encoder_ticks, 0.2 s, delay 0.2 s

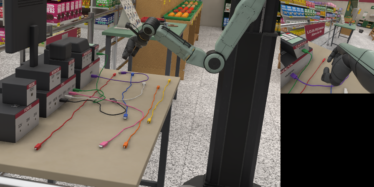R joints 86 18 103 -35 -88 82, 13 -621 125, 6 -46 -88, -98 -20 4, 11, tips 22 35 129, 23 78 130, 8 52 89, -13 48 79. Torso joints 653. Base. Camera 2111 -164 574, -95 -16 -28, -19 98 7
3023,2253,3217,1647,1047,2984,11,22,35,129,23,78,130,8,52,89,-13,48,79,653,0,0,2048

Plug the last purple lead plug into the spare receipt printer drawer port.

3042,2235,3250,1668,1055,2956,12,22,35,129,23,78,130,8,53,90,-14,49,79,653,0,0,2048
